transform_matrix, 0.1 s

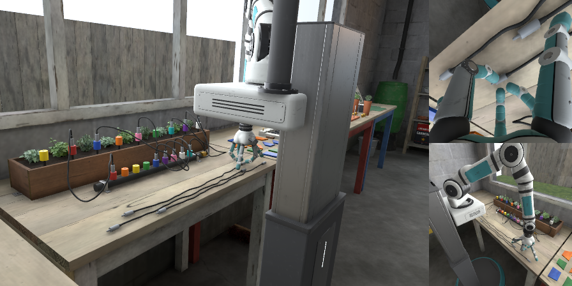R 342 -341 14, 0 0 -100, 100 7 0, 21, tips 0 -18 133, 108 -35 134, 11 15 133, -11 15 133, -112 -37 129. Base. Camera -383 826 455, 59 -77 -25, -78 -62 5
matrix: -0.068 0.998 0.001 0.342 0.998 0.068 -0.001 -0.341 -0.001 0.001 -1.000 0.014; gripper: 0.021; thumb: 0.000 -0.018 0.133; index: 0.108 -0.035 0.134; middle: 0.011 0.015 0.133; ring: -0.011 0.015 0.133; little: -0.112 -0.037 0.129
base: 0.000 0.000 0.000

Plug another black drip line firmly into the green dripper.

matrix: -0.059 0.998 0.000 0.342 0.998 0.059 0.000 -0.338 0.000 0.000 -1.000 0.004; index: 0.112 -0.036 0.130; middle: 0.011 0.015 0.132; little: -0.113 -0.037 0.129
